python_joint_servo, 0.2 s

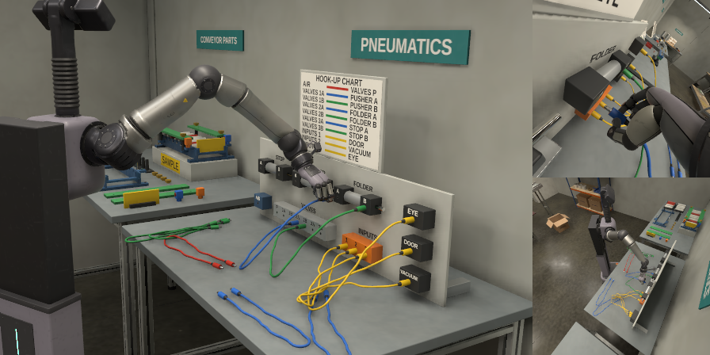R joints 144 35 -29 83 115 44 -52, 415 -598 1031, 25 -14 -96, -50 -86 0, 3, tips 15 27 90, 15 47 92, 5 39 52, -9 37 47. Torso joints 825. Base. Camera -1099 -1292 1488, 84 49 -23, 51 -86 1
arm.servo_j([2.519, 0.608, -0.502, 1.442, 2.005, 0.762, -0.904])
arm.gripper.move(0.003)
arm.move_thumb(0.015, 0.027, 0.090)
arm.move_index(0.015, 0.047, 0.092)
arm.move_middle(0.005, 0.039, 0.052)
arm.move_ring(-0.009, 0.037, 0.047)
torso.move(0.825)
base.move(0.000, 0.000, 0.000)

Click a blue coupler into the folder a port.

arm.servo_j([2.498, 0.625, -0.479, 1.398, 2.014, 0.782, -0.940])
arm.gripper.move(0.000)
arm.move_thumb(0.016, 0.038, 0.085)
arm.move_index(0.018, 0.036, 0.085)
